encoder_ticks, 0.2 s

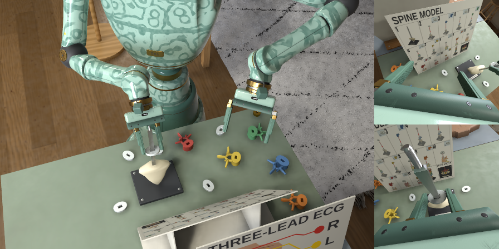R joints 37 7 -61 99 28 -82 -118, 489 68 195, 64 35 -69, 48 -88 1, 45. L joints 62 84 -79 132 -156 57 42, 439 338 274, 64 -10 -76, -15 -99 0, 110. Torso joints 396. Base. Camera 1144 300 1218, -59 -11 -80, -19 98 0
2469,2133,1352,3170,2370,1111,707,45,2755,3007,1149,3545,273,2695,2521,110,396,0,0,2048

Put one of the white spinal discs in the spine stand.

2457,2141,1323,3118,2318,1196,705,35,2754,3007,1149,3545,273,2695,2521,110,396,0,0,2048
